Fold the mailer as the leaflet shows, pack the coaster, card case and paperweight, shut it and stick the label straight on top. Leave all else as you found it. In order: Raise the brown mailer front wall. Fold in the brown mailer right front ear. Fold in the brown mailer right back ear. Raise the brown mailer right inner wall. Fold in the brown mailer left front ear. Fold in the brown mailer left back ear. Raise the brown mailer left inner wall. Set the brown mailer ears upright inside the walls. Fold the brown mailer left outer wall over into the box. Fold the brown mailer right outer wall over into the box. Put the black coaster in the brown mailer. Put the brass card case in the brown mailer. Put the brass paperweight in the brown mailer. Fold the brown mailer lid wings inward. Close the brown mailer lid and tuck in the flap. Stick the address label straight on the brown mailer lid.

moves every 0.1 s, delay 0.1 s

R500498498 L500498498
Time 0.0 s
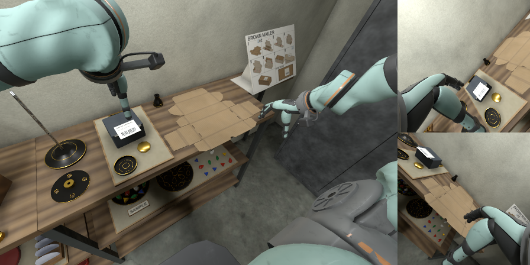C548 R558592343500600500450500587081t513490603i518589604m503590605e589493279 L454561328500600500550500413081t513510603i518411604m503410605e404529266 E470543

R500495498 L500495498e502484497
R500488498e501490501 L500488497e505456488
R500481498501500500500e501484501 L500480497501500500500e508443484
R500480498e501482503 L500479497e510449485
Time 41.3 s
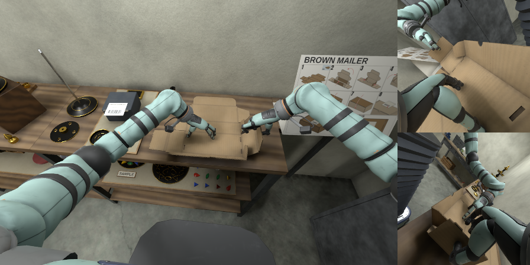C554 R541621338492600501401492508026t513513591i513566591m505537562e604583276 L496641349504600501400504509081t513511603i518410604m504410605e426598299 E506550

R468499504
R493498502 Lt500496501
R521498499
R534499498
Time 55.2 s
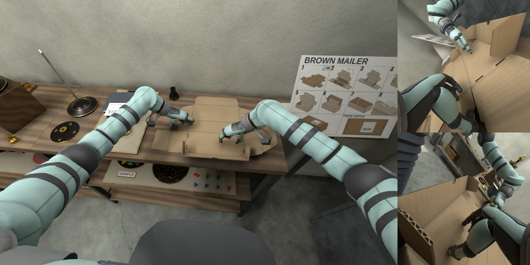C554 R525640342500600507400499509034t513507604i513570606m505537563e590592281 L478643363511599501401511488027t513489591i513434591m505463563e419596298 E506550

Rt502500501 L512481499t500497499
Ri501500500 L516482499
Rt501500500 L520485499t501496498
Ri500501500 L524490498t501495498
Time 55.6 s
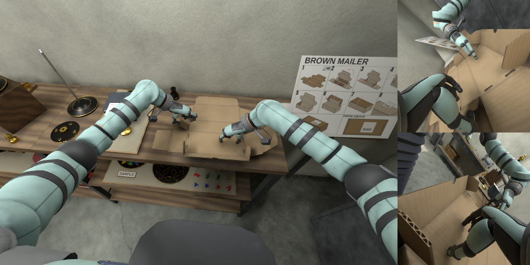C554 R525640343500600507400500509034t513507605i513570605m505537563e590592281 L482635363511599501401511488028t513489591i513434591m505463563e419594300 E506550

L526496498
Ri501502500 L526504498t501497499
L524509499t502499500
Rt502498501 L521510499
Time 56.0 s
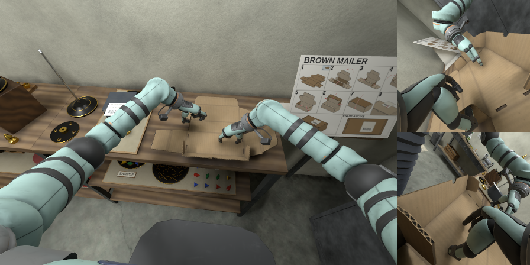C554 R525640342500600507400500509034t512508604i513572605m505537563e589591281 L492634362510599501401511488023t514485589i513434591m505463563e423593302 E506550

L517513499t501500500
Rt501497501 L513516498t500501501
Ri500501501 L509516499t499501501
Rt501496501 L501502500t499502501
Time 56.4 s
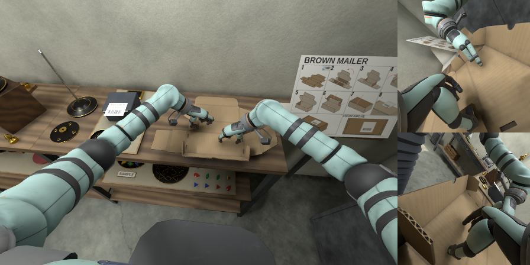C554 R525640342501600507400500509034t513508605i513572605m505537563e589591281 L498640361511599501401511488023t515485590i513434591m505463563e429595302 E506550

Rt501496500 L493486501t499502501
L486481502t499501500
Rt501495500 L482483502t499501500
Rt501495500 L479489502
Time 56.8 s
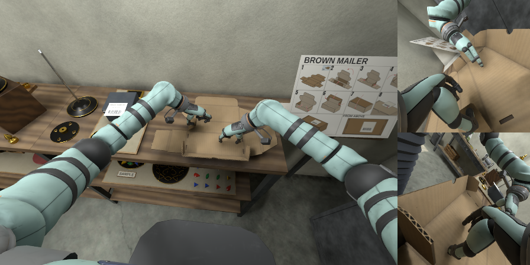C554 R525640342500600507400500509033t513508605i513571606m505537563e589591281 L494635362511599501401511488025t513487590i513434591m505463563e427594302 E506550

Rt501495500 L479494503
Ri500502500 L487497502
Rt501494500i500503500 L496499501
hold
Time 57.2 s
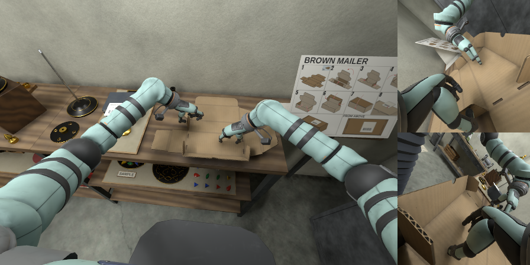C554 R525640342500600507400499509034t513508604i513571606m505537563e590591281 L487633362511599501401511488026t513487590i513434591m505463563e421593301 E506550

hold
Ri500504500
hold
Rt501494500
Rt501493500 L500500501
Ri500505500
L501500500
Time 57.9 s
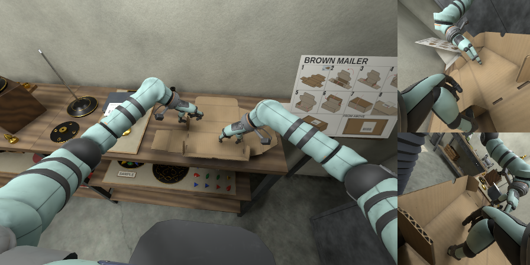C554 R525640342500600507400499509034t513508604i513571605m505537563e589591281 L487633363511599501401511488026t513487590i513434591m505463563e421593301 E506550

hold
hold
Ri500506500 L490490497500507501500
L479481494500514502500
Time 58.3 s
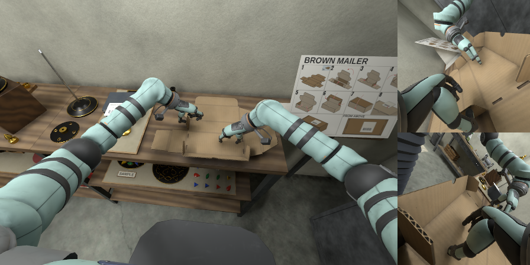C554 R525640342500600507400499509034t513508604i513571605m505537563e589591281 L487633362511599501401511490026t513487590i513434591m505463563e421593301 E506550

Rt501492500 L471482491500514502500
Ri500506499 L465487487500512501500
L461497483499507501500
Ri500507499 L460506481
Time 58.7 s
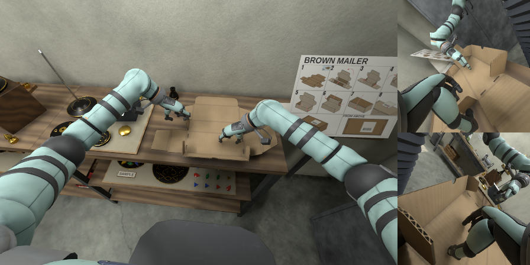C554 R525640342500600507400500509035t513508604i513572605m505537563e589591281 L473626357509600500401509508026t513487590i513434591m505463563e412590301 E506550

Rt502492500 L464514482
Ri500503500 L469521484
L474526486
L480527488
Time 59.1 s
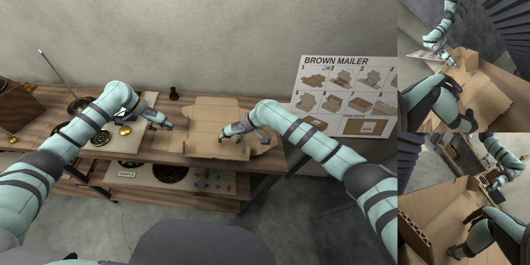C554 R525640342501600507400501509036t513507604i513574605m505537563e590591281 L457634350508600499401509509026t513487590i513434591m505463563e401593292 E506550

L490525493
Ri501502501 L499519498
L504510500
L506502500e505505499
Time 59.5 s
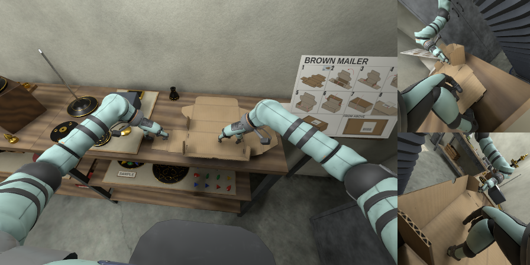C554 R525640342501600507400500509036t513507605i513573605m505537563e590591281 L453644347509600499401509509026t513487590i513434591m505463563e399597287 E506550

Ri500502501 L507500500
Ri500501500 L507499500
L506494500
L505489500500500501500t501499500
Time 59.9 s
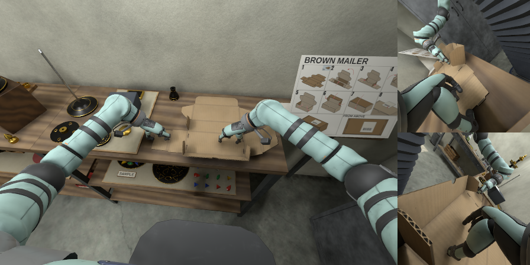C554 R525640342500600507400500509036t513507605i513573606m505537563e590591281 L455644347508600499401508509027t513488591i513434591m505463563e401598287 E506550

L507485500501500506500t501498500
L511483500501500511500
L514483499501500513500t500497499
Rt501494499i500501500 L516484499501500512500t500495498
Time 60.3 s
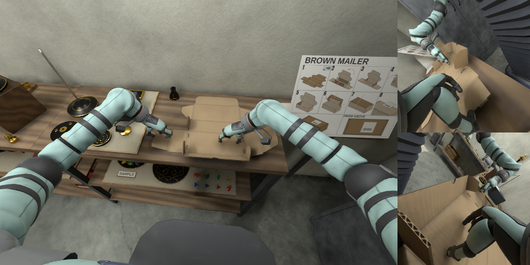C554 R525640342500600507400500509036t513506605i513572605m505537563e590591281 L457638347497600500400497509028t514490592i513434591m505463563e400595289 E506550

L518486499500500508500
Rt502495500 L517489498500501502500t500494497
Ri501501501 L508496499499500494500t500493497
Rt502496501 L497502500498500487500
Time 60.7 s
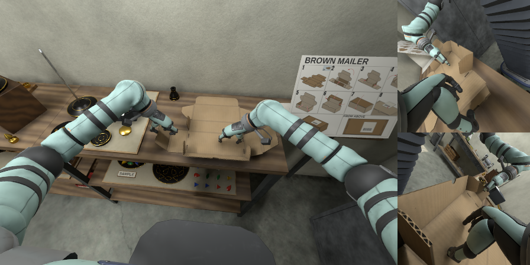C554 R525640342500600507400499509037t512506604i512573605m505537563e590592281 L462632347489599502401489510027t514488590i513434591m505463563e401591294 E506550

R504511499t502496500 L491506501498500485500
Ri501500500 L490508501499500485500t501497499
L489510501499500485500
Rt502496500 L489512501498500485500t501499500
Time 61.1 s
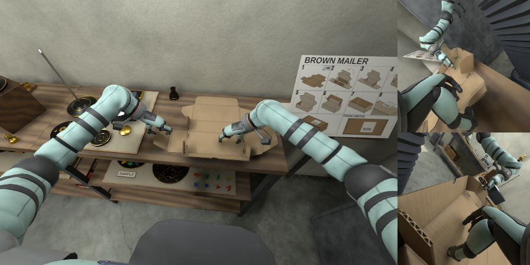C554 R525640342500600507400499509036t512506604i512573605m505537563e590592281 L457635347510599499401510509023t514484589i513434591m505463563e399594289 E506550

Rt503497500i501499500 L491515501499500488500t501500500
L494517501499500493500t500501501
L497511501500500497500t499503501
Ri501498501 L500503500
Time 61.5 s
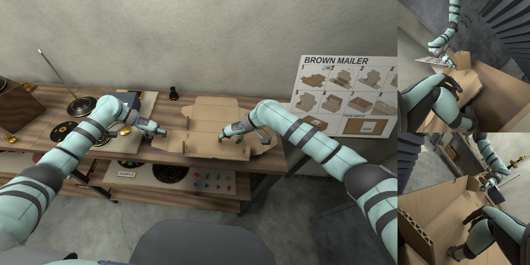C554 R525640342500600507400499509036t513507604i513574605m505537563e590591281 L454641347525597497404525509023t514484589i513434591m505463563e400598285 E506550

Lt499502501
Rt503498501
Ri501497500
L501500500499500499500
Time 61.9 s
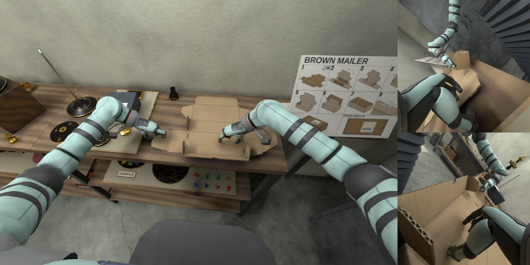C554 R525640342500600507400499509036t513507604i513573605m505537563e590592281 L453642347525597498404525509025t513486590i513434591m505463563e400599285 E506550

L503501500499500498500
Rt503499501i501497501 L509500500
Rt502499501 L514499500
Rt502500501 L516499499
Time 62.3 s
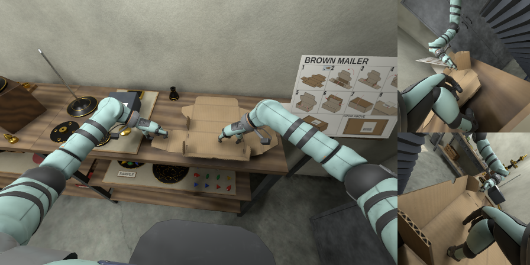C554 R525640342500600507400500509036t513506604i513573605m505537563e590591281 L456642347527596497404527509025t513487591i513434591m505463563e401600285 E506550

Ri500496500 L515498499
L511490499500500503500
L508481500500500506500
L510475500501500508500
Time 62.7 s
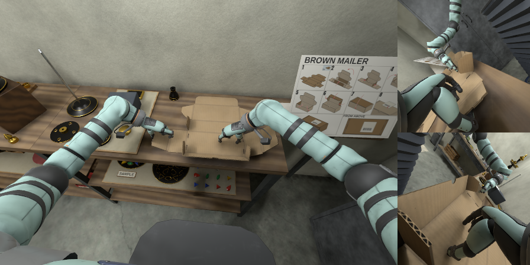C554 R525640342501600507400500509036t513506605i512573605m505537563e590591281 L461639346524597497403524509025t513487591i513434591m505463563e402600286 E506550

L515473499501500509500
Ri501496501 L521472498500500509500
L526473498500500508500
L529476498
